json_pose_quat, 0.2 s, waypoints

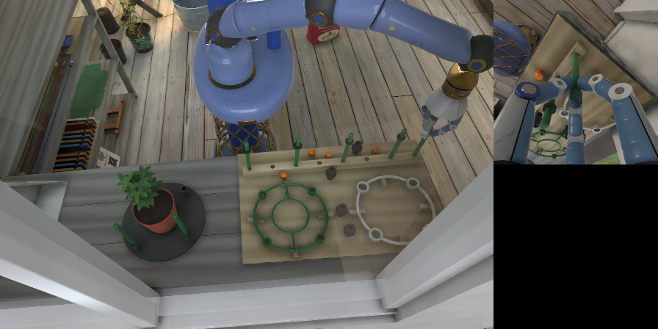R 391 522 153, 0 0 -100, 99 14 0, 6, tips 0 -11 146, 9 6 146, -10 5 146. Base. Camera 920 60 887, -54 -3 -84, 5 100 -7
{"arm": {"position": [0.391, 0.522, 0.153], "rotation": [0.001, -0.654, -0.756, 0.002], "gripper": 0.006, "thumb": [0.000, -0.011, 0.146], "index": [0.009, 0.006, 0.146], "middle": [-0.010, 0.005, 0.146]}, "base": [0.000, 0.000, 0.000]}

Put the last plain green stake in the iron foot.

{"arm": {"position": [0.391, 0.522, 0.155], "gripper": 0.000, "thumb": [0.000, -0.002, 0.141], "index": [-0.004, -0.002, 0.138], "middle": [0.003, -0.002, 0.138]}}
